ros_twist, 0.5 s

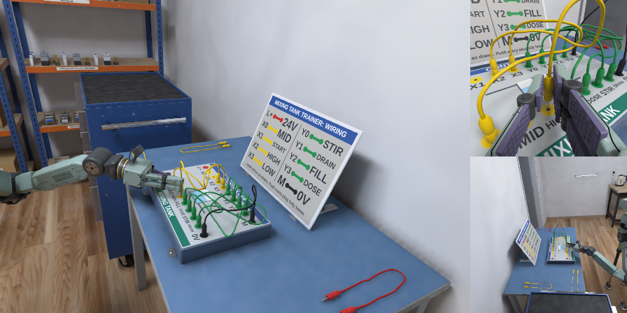R 697 -209 99, 58 -80 -15, -81 -59 2, 11. Base. Camera 243 -848 560, 67 61 -43, 69 -72 6

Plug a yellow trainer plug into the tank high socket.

twist: {linear: {x: 0.000, y: -0.002, z: -0.020}, angular: {x: 0.00, y: 0.00, z: 0.00}}
gripper: {position: 0.000}
cmd_vel: {linear: {x: 0.000, y: 0.000}, angular: {z: 0.000}}
